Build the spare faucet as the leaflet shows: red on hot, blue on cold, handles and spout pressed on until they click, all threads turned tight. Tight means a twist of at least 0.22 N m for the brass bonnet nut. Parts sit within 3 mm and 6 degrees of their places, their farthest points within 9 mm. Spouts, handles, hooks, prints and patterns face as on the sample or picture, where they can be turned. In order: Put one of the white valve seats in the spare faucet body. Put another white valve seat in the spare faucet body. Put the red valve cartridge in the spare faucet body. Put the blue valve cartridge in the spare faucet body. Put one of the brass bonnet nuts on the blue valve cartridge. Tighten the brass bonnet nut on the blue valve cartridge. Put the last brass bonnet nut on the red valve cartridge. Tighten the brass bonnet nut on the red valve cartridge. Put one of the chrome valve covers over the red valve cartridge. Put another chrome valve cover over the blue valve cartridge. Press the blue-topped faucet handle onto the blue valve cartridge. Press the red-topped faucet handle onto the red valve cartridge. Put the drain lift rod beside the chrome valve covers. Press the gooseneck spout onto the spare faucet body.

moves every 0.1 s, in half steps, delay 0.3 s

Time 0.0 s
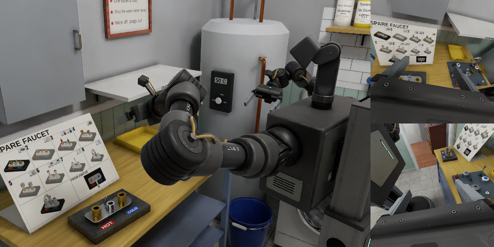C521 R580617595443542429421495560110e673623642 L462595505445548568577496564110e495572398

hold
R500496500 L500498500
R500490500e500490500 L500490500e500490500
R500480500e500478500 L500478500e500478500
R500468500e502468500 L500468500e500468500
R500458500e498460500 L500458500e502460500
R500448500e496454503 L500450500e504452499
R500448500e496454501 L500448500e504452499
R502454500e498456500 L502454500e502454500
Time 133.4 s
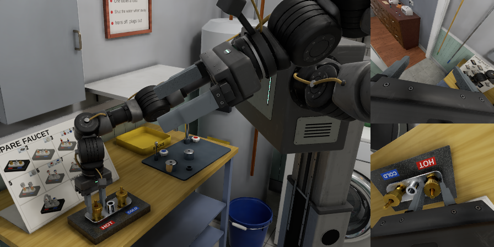C521 R429672488500600500430500429046e473592528 L490537363413548491488496599110e598514332

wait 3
R500500500500454500500
R500500500500408500500e491482497
R500500500500380500500
R500498500500378500500
R500500500500376500500
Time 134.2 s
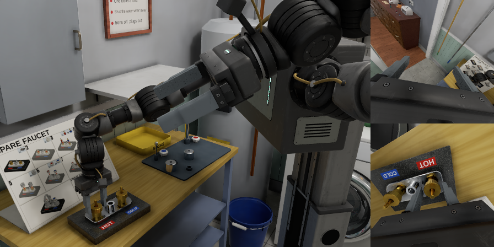C521 R429672488500600500444500417048e473591528 L490537363413548491488496599110e598514332

R498498500500378500500
R500500502500378500500
R500498502500378500500
R500500502500378500500
R500500500500376500500
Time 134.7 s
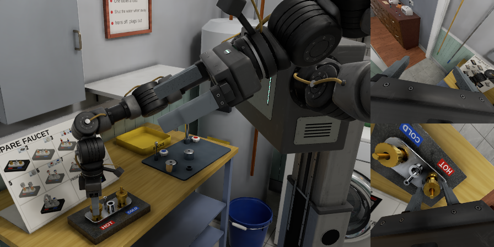C521 R429672488500600500534500406048e471588528 L490537363413548491488496599110e598514332

R500500500500378500500
R500498500500376500500
R500500500500378500500
R500498500500376500500
R500498500500378502500
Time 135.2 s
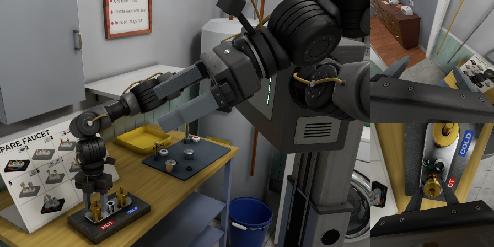C521 R429672488500600500598500482048e470585528 L490537363413548491488496599110e598514332

R500500500500378502500
R500500500500378500500
R500500500500386500500
R500500500500426500500e494482499
R500498502500468500500
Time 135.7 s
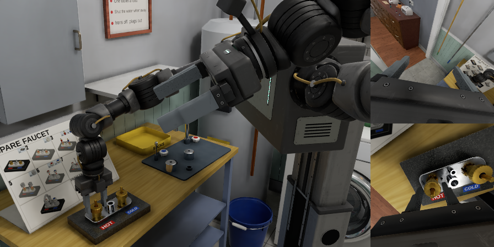C521 R429672488499600500565501576048e468581529 L490537363413548491488496599110e598514332

hold
R500500500
hold
hold
R500482502500500502520
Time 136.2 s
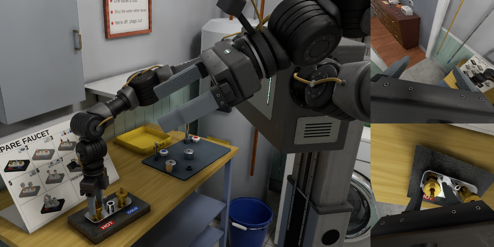C521 R429672488499600500517500599048e467578528 L490537363413548491488496599110e598514332

R503464506501498506500
R512440522500496514500
R524430543501496520500e478464607
R538438569502496522500e483454625
R555464586501494520500e492456619
R565486596501494518500e499456614
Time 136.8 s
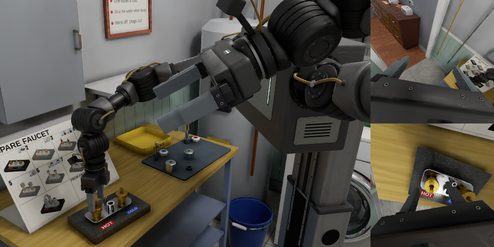C521 R430666489495600500515500599068e465575536 L490538362413548491488496599110e598514332

R568496598501496518500e508470604
R568500598501496518500e517486599
R568500600501496518500
R568500598503496516500
R568502600503496516500
